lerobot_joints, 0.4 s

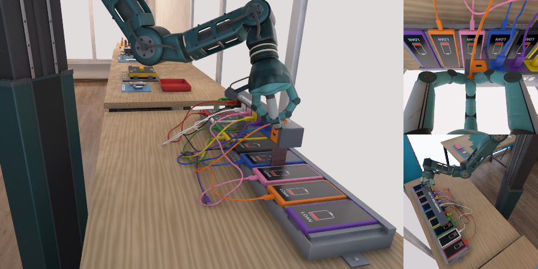R joints -1 29 85 -28 -95 -91, 610 -8 184, 33 22 -92, -6 97 21, 6, tips 0 -16 137, 14 8 137, 2 -1 129. Torso joints 804. Base. Camera 631 -716 412, -27 89 -36, 95 30 4
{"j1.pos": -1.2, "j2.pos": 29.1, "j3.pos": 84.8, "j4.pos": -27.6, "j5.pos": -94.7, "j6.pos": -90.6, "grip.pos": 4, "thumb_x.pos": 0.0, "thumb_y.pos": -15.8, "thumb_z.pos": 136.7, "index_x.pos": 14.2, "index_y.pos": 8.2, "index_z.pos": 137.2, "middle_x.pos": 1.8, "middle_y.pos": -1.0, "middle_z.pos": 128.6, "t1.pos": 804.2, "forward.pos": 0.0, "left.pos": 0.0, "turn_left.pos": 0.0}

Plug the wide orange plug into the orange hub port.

{"j1.pos": -0.8, "j2.pos": 28.7, "j3.pos": 85.7, "j4.pos": -27.1, "j5.pos": -95.0, "j6.pos": -90.9, "grip.pos": 0, "thumb_x.pos": 0.0, "thumb_y.pos": -9.8, "thumb_z.pos": 132.1, "index_x.pos": 6.3, "index_y.pos": 1.2, "index_z.pos": 131.2, "middle_x.pos": -2.2, "middle_y.pos": 0.9, "middle_z.pos": 133.9, "t1.pos": 804.3, "forward.pos": -0.1, "left.pos": 0.0, "turn_left.pos": 0.0}
